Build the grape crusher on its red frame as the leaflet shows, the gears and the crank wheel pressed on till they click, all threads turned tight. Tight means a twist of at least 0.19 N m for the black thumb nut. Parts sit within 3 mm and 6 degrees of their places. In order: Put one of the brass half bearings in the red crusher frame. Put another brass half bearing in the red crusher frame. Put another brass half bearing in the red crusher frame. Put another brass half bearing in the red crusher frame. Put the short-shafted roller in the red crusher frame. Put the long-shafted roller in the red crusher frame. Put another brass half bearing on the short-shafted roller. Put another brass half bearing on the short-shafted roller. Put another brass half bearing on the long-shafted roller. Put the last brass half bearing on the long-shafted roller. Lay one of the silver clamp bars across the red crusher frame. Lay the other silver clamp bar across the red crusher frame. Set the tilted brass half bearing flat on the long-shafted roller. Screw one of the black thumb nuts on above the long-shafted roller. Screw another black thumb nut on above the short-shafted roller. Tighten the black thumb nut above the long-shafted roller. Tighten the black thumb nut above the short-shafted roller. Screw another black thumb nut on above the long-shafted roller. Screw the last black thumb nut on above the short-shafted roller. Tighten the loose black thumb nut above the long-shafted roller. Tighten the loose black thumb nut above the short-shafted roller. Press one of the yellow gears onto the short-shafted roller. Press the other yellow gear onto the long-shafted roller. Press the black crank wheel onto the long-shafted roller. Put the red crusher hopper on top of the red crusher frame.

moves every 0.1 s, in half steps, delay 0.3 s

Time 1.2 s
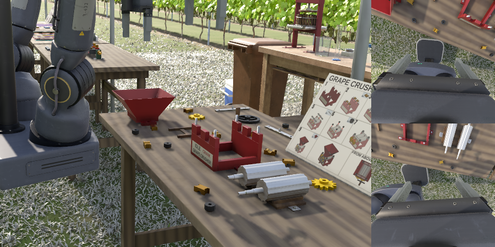C516 R515516562500600500562500422110e448473524 L465533630500600500562500422110e387472642

L498494501
hold
hold
R497496499
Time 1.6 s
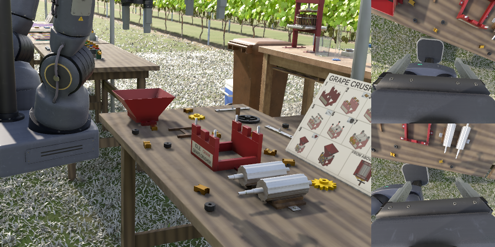C516 R515511562500600500562500422110e447464524 L465528630500600500562500422110e387464643

R497496499500500500460 L496498500500500500460
R494506506500498500460 L494502506500504500460
R488518515500494500460 L492506517500508500460
R479534530500486500500 L488512536500516500500
